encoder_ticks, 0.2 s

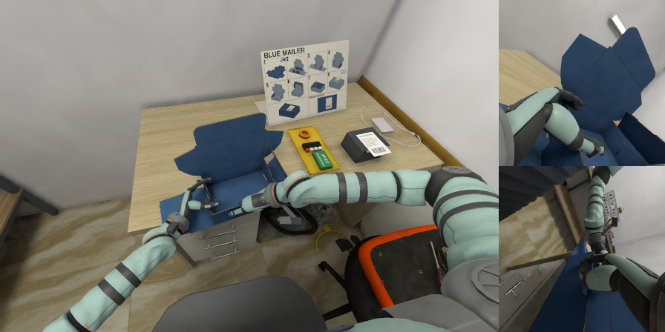R joints 46 56 -72 118 55 -31 -14, 387 -76 54, 40 14 -91, -6 99 13, 0, tips 27 66 80, 26 92 102, 4 34 54. L joints 14 28 -44 94 38 11 69, 444 18 81, 19 -98 -4, -98 -19 -4, 71, tips 13 2 104, 18 -81 105, 3 -83 105. Torso joints 261. Base. Head -12 47. Camera 119 -17 620, 59 -14 -80, -21 -98 2
2572,2690,1226,3385,2674,1695,1886,0,27,66,80,26,92,102,4,34,54,2206,2362,1551,3112,2478,2178,2834,71,13,2,104,18,-81,105,3,-83,105,261,0,0,2048,1912,2582

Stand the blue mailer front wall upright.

2572,2689,1228,3383,2674,1696,1887,0,27,66,80,22,92,102,4,34,54,2234,2364,1508,3055,2444,2261,2823,72,13,2,104,18,-81,105,-7,-84,104,261,0,0,2048,1912,2582
